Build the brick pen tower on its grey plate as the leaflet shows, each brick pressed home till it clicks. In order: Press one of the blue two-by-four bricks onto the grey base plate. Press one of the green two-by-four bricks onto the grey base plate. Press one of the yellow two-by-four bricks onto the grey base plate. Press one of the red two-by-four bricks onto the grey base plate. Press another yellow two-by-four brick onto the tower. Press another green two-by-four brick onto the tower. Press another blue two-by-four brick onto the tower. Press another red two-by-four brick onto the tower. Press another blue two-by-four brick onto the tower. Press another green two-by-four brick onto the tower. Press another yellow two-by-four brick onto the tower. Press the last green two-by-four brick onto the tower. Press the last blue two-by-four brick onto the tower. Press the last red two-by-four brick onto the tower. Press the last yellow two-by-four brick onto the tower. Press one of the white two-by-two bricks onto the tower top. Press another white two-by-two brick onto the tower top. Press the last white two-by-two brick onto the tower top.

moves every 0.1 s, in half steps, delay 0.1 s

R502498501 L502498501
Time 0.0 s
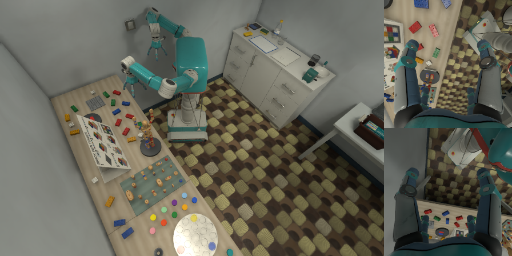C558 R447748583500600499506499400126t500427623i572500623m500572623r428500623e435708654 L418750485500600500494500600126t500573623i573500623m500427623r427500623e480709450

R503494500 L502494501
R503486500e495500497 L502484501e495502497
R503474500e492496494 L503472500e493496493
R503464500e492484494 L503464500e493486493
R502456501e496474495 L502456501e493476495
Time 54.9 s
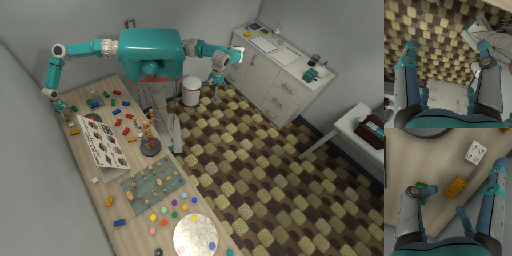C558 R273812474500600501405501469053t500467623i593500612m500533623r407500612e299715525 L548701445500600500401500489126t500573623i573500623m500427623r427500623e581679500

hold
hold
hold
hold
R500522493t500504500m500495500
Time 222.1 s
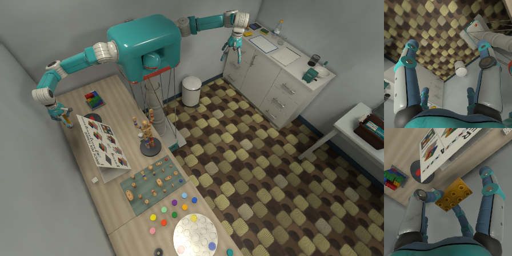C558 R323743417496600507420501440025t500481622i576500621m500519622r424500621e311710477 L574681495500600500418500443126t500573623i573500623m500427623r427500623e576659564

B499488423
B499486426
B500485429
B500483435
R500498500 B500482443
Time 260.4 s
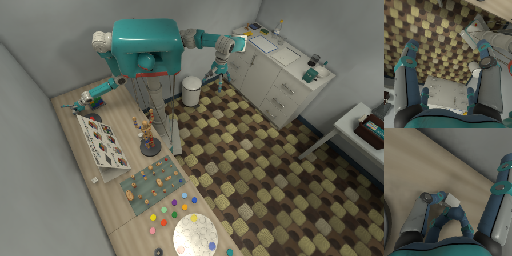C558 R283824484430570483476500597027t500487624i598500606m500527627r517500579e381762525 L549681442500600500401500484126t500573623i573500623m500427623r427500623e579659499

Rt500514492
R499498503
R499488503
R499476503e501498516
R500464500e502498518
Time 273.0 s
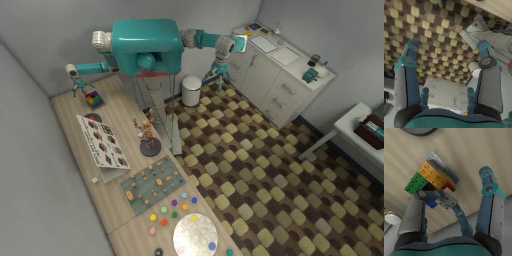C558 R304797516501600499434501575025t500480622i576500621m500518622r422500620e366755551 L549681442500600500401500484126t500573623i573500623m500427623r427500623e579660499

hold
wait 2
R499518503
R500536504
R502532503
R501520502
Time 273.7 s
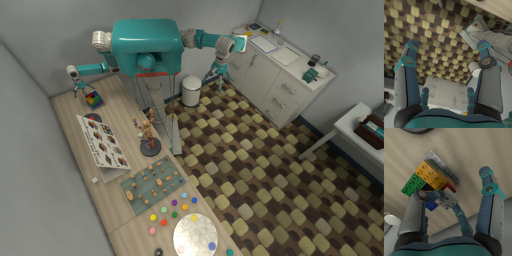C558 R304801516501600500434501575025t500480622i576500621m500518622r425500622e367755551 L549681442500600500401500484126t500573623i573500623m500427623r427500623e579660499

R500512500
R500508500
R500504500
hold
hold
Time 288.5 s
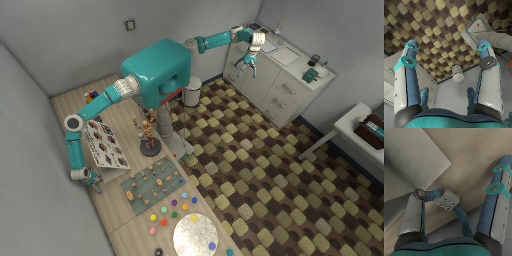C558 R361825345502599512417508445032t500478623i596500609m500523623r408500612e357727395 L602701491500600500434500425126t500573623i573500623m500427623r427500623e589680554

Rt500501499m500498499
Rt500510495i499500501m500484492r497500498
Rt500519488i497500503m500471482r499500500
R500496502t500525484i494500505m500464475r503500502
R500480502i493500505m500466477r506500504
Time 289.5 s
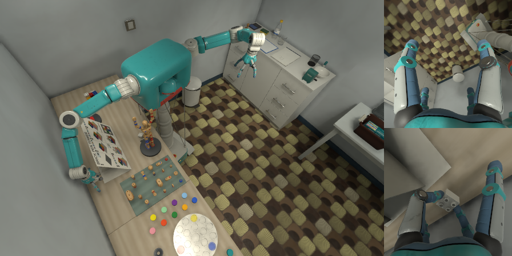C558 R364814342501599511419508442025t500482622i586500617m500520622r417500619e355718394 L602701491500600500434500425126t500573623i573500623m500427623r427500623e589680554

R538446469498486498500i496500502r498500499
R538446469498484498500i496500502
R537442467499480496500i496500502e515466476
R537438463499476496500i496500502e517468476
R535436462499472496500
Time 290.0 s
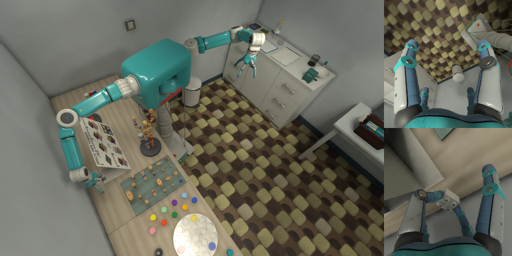C558 R375799333502599510429509430025t500482622i580500620m500520622r416500618e358709389 L602701491500600500434500425126t500573623i573500623m500427623r427500623e589680554

R535434462497466496500i497500501
R535430464497460496500
R535426468497452494500
R533424476495446493500
R530424488493442493500
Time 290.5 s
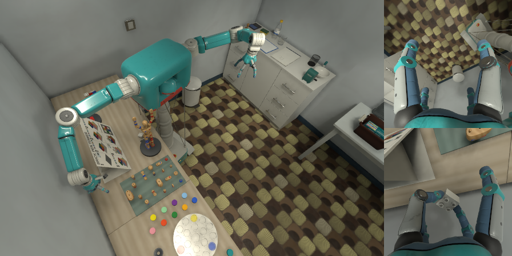C558 R385780324504600508461509408025t500482622i576500621m500520622r416500618e362702384 L602701491500600500434500425126t500573623i573500623m500427623r427500623e589679554

R526426501493440493500
R522432513495438491500
R519438525495438491500e472514531
R516444528493438493500e469530532
R512448534491438495500e471528533
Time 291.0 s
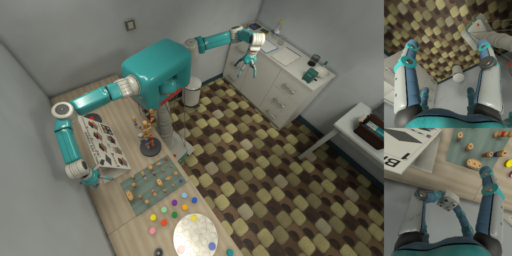C558 R392762326507600505519503402025t500482622i576500621m500520622r416500618e358698388 L602701491500600500434500425126t500573623i573500623m500427623r427500623e589680554

R511450536491438495500e476534529
R509456538493438495500e480532526
R507460537493436495500
R503462539491434495500 L498496500
R501464540489430494500
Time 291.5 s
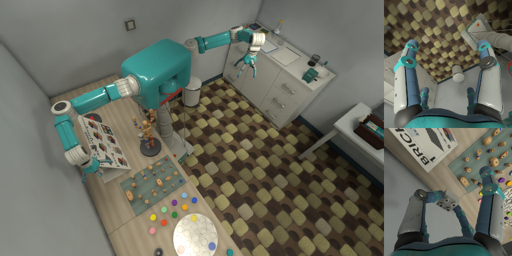C558 R394750336510599501571493430025t500482622i576500621m500520622r415500618e352706397 L602701491500600500434500425126t500573623i573500623m500427623r427500623e589680554

R499468538488428496500
R497472536488426496500
R497476536488424496500e486508526
R495478536486424498500
R493482535484426498500
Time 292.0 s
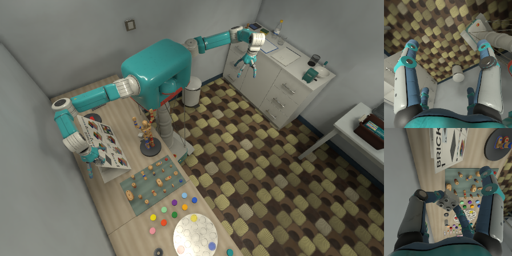C558 R394743346514599497599486493025t500482622i576500621m500520622r416500618e347710405 L602701491500600500434500425126t500573623i573500623m500427623r427500623e589680554

R493484535484426498500
R493488535484424500500
R491492535482424502500
R491494535482426502500
R491496535481426504500
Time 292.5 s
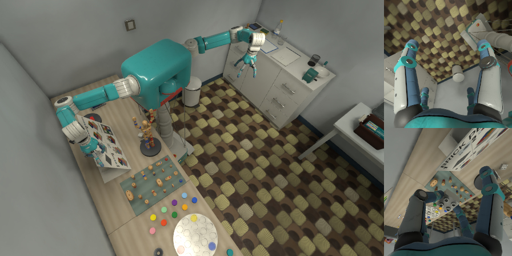C558 R392740356518598492579491561025t500482622i576500621m500520622r415500618e344716413 L602701491500600500434500425126t500573623i573500623m500427623r427500623e589680554

R491500535481426506500e493520537
R492504531481428506500e488506545
R493504525483440504500e491504539
R496504518488458502500
R497502508494478501500
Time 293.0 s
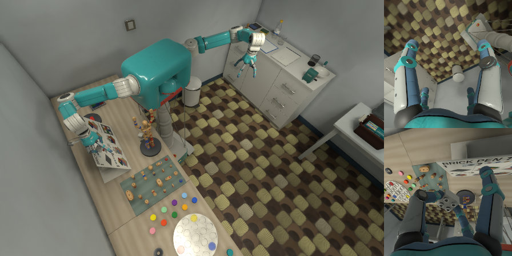C558 R390741364520597487529507596025t500482622i576500621m500520622r415500618e342720424 L601701491500600500434500425126t500573623i573500623m500427623r427500623e589680554

hold
R500498500500500500500
hold
hold
B500500496
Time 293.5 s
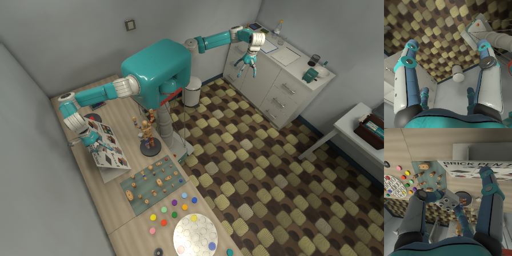C558 R390741364520597487523509597025t500482622i576500621m500520622r415500618e342721425 L602701491500600500434500425126t500573623i573500623m500427623r427500623e589680554

B499500489
B498500479
R496496503 B498500471
B498499464
L500498498 B497498457
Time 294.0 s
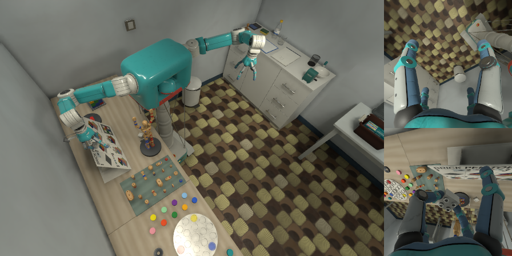C558 R382741370519597485529509595025t500482622i576500621m500520622r415500618e339721432 L601701484500600500430500429126t500573623i573500623m500427623r427500623e592680549

R500500500 B496498449
L500498500 B496497442
L498498500 B495496437
Rt500522487i499500501m500466476 B495495431
B495495424
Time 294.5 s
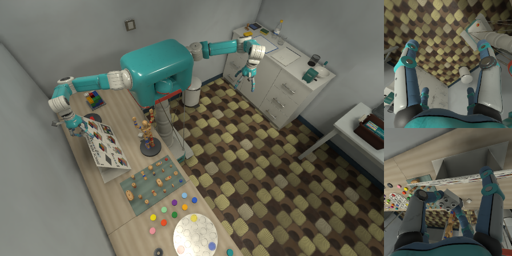C558 R359741389516597482546509588025t500482622i576500621m500520622r415500618e329721457 L596701460500600500418500443126t500573623i573500623m500427623r427500623e598680527

B494494419
B493493416
R499498502 B493491413
B494490409
L499498498 B494489406
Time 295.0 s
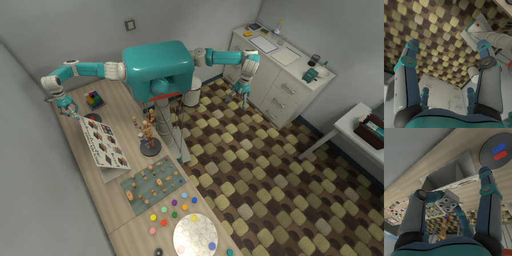C558 R334741425511597478568509573025t500481622i575500622m500520622r416500618e323721497 L580701428500600500405500468126t500573623i573500623m500427623r427500623e601680493

B494488406
B495487406
B496485406
R499498498 B496484408
B497483411
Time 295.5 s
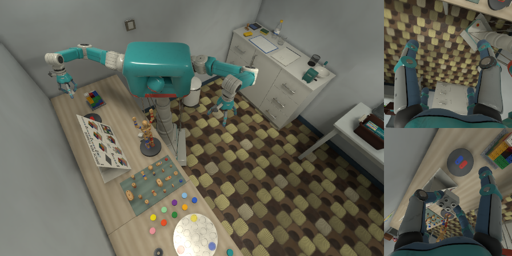C558 R318741469504597476587509549025t500481622i575500622m500520622r415500618e329721541 L554701399500600500400500497126t500573623i573500623m500427623r427500623e593680454

B498482415
B498481422
B498480432
B497479437
L502498501 B497478444
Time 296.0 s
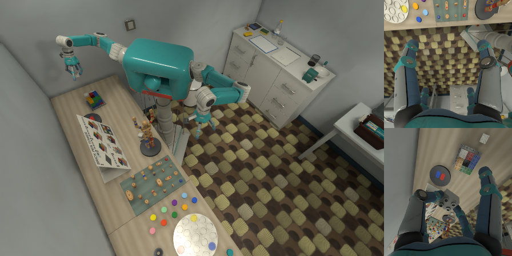C558 R315741510497597476597509524025t500481622i575500622m500520622r416500618e346721577 L525701379500600500403500524126t500573623i573500623m500427623r427500623e576680422

B497477449
R498498499 B498476455
L500498500 B498475465
R499498497 L502498501 B498475477
B498474485
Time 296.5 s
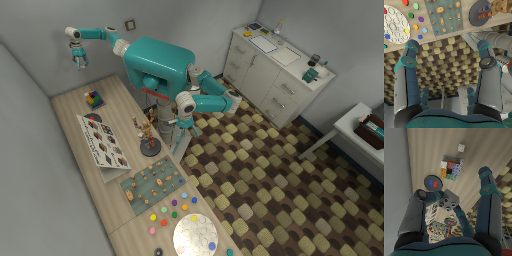C558 R318741531494597477599509510025t500481622i575500622m500520622r415500618e360721595 L506701372500600500408500538126t500573623i573500623m500427623r427500623e562680404

B498473492
hold
hold
L502498501
R501498498
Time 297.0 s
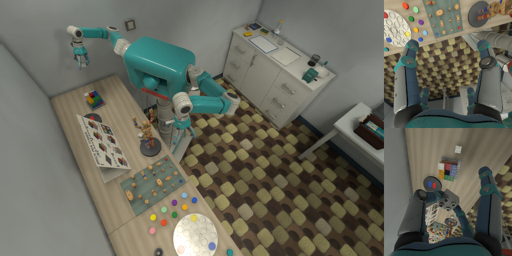C558 R319741534493597477599509507025t500481622i575500622m500520622r415500618e363721598 L504701371500600500408500540126t500573623i573500623m500427623r427500623e560680401

hold
hold
hold
R499528497502492501500 B500500500
R496564494503484504500
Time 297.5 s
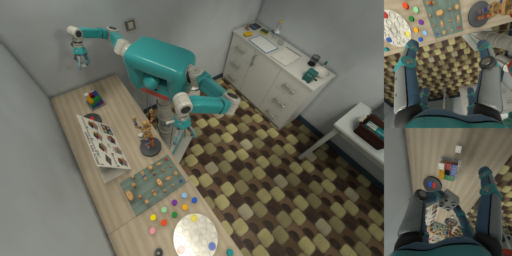C558 R319742534493597477599509508025t500481622i575500622m500520622r415500618e363721598 L504701371500600500408500540126t500573623i573500623m500427623r427500623e560680401

R493594488505476504500
R495612487506472505500
R496620485509470504500
R493620481509470504500
R493622481510472502500
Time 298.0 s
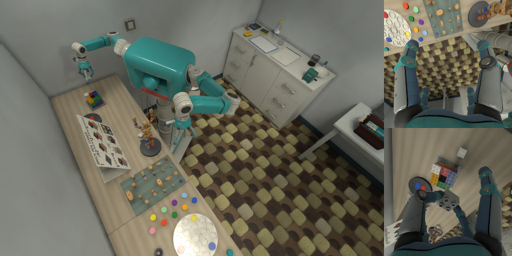C558 R317771530495598482594511533025t500481622i575500622m500520622r415500618e365729596 L504701371500600500408500540126t500573623i573500623m500427623r427500623e560680401

R496618485510474502500
R498594490508482502500
R501564494504490500500e499528484
R502534496
hold
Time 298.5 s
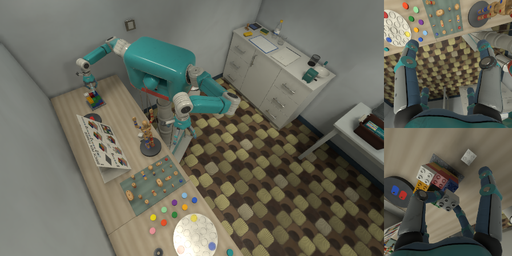C558 R316796527497599488587508549025t500481622i575500622m500520622r415500618e362737591 L504701371500600500408500540126t500573623i573500623m500427623r427500623e560679402

R500498500
hold
hold
hold
hold
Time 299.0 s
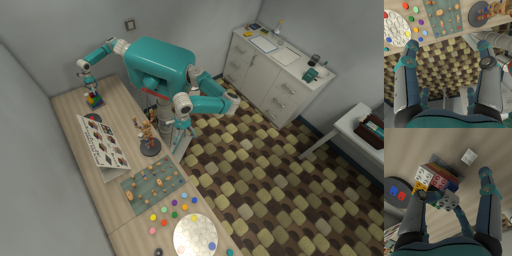C558 R316797527497599488587509549025t500481622i575500622m500520622r415500618e362738590 L504701371500600500408500540126t500573623i573500623m500427623r427500623e560679401

hold
hold
hold
hold
R499516502503494499500
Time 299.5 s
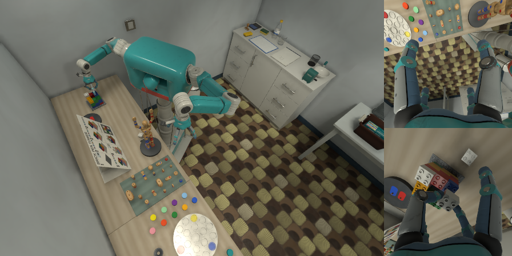C558 R316797527497599488587509549025t500481622i575500622m500520622r415500618e362738590 L504701371500600500408500540126t500573623i573500623m500427623r427500623e560679401

R497534501504488495500
R496532500
R497520501
R502512501
R502508501
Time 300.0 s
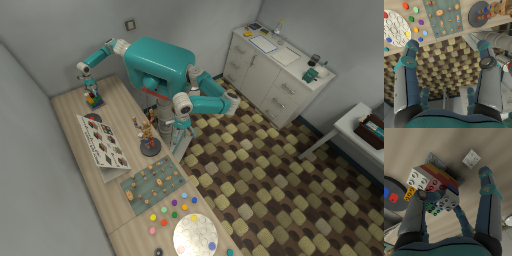C558 R316804527500600490584506554025t500481622i575500622m500520622r415500618e361740588 L504701371500600500408500540126t500573623i573500623m500427623r427500623e560679401

hold
hold
hold
hold
hold
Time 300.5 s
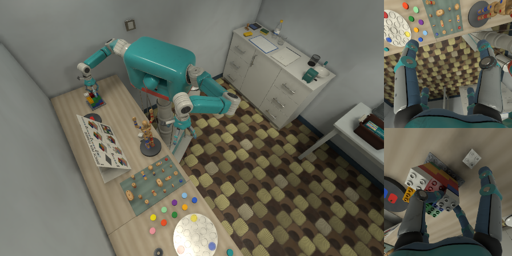C558 R316805527499599490584506554025t500481622i575500622m500520622r415500618e361740588 L504701371500600500408500540126t500573623i573500623m500427623r427500623e560679401

R500510500
R500518500
R502522501
R501522503
R501522503t500523486m500466478
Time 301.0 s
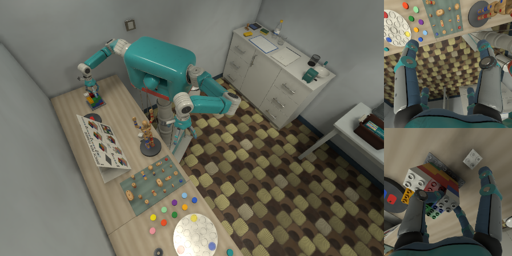C558 R316806527499599490584507554025t500482621i575500622m500520621r415500618e361741588 L504701371500600500408500540126t500573623i573500623m500427623r427500623e560679401

R501522503501500498500
hold
hold
R501514503t500512494m500481491
R501506503t500500501m500499500
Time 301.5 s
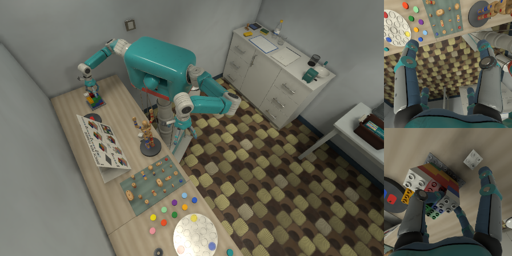C558 R316806527498599490584507554025t500482621i575500622m500521621r415500618e361741588 L504701371500600500408500540126t500573623i573500623m500427623r427500623e560679401

R501500503t500499500m500501500
R501492503t500498500m500502500
R502480501500500500500t500497499m500503500
R500470500499500502500t500491500i506500497m500508500r497500498e504494506
R500464500t500489501i512500494m500509501r493500495
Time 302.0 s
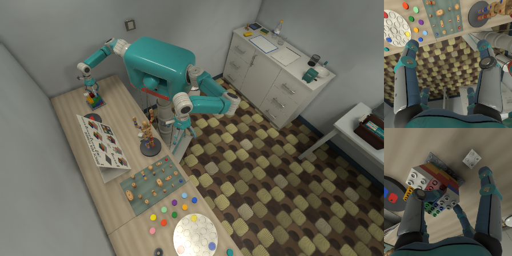C558 R316803527499599490584506554032t500478621i575500622m500524622r415500618e361740589 L504701371500600500408500540126t500573623i573500623m500427623r427500623e560679401

R498462504499504502500i515500491r493500494
R489456515501522498500t500495501i514500491r495500496
R479454526503544495500r497500497
R470472535503560493500i507500494r496500497
R469496538505570494500t500499501i506500495e504516495
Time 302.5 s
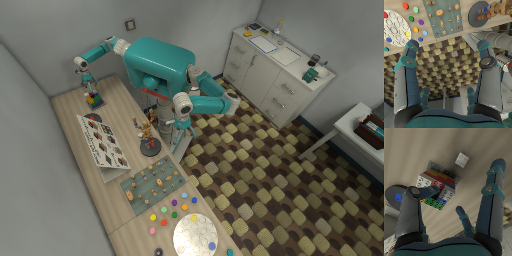C558 R313793531498600491594505534051t500468623i591500613m500532623r411500615e361736590 L504701371500600500408500540126t500573623i573500623m500427623r427500623e560679401

R469514538505574494500i505500495r497500497e507526490
R472522536504574495500t500499500i503500497r497500497e506528487
R477528529504574495500i503500497r496500496e507528486
R482536525506572496500e507534481
R486548520506570496500i503500497
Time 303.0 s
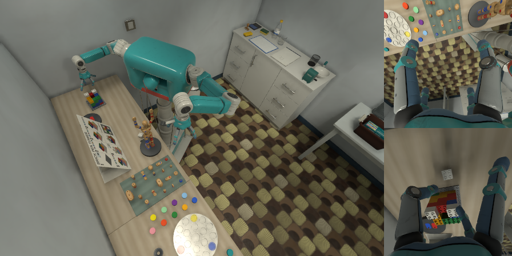C558 R305798540499600496594499465052t500467623i593500611m500532623r406500610e362742588 L504701371500600500408500540126t500573623i573500623m500427623r427500623e560680401

R492558516505566498500i503500497r498500499
R496558509504552500500i503500497
R500552504504536500500
R501532503502518501500
R499510502
